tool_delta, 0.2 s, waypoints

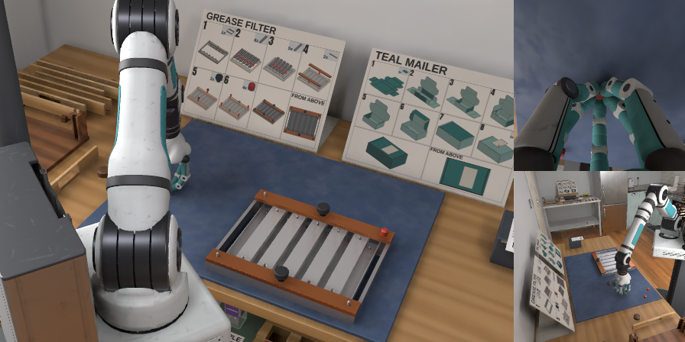R -170 1003 1299, 0 100 0, 50 0 -87, 9, tips 0 -14 146, 13 -4 146, 7 10 147, -7 10 146, -12 -4 146. Base. Camera 1833, 2 59 81, 100 -4 0

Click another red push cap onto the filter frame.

R501500481500500500492t500517491i480507486m486480484r513482486l521507485 B500500500
